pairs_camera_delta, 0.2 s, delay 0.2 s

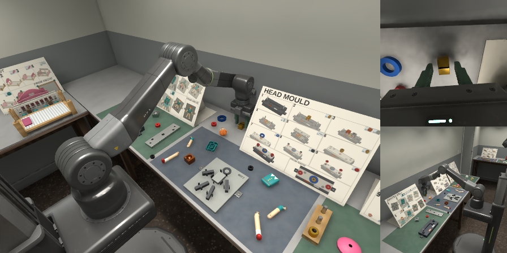R 265 -17 1062, 11 79 60, 72 36 -60, 46. Base. Camera 687, -11 -79 -60

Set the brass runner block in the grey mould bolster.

position x=+0 y=+3 z=+3 rotation rx=+0.1 ry=+0.1 rz=-0.1
